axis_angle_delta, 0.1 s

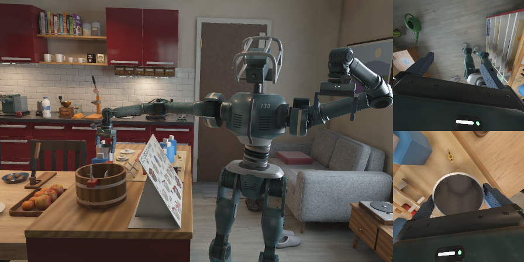R 201 -811 120, 14 -3 -99, -11 -99 1, 110. L 323 339 424, 0 0 -100, 0 -100 0, 110. Base. Camera 1469 279 564, -91 -38 -20, -39 92 3

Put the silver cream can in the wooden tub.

right position: 0.0 0.0 -0.2
left position: 0.0 0.0 0.0
base: 0.0 0.0 0.0
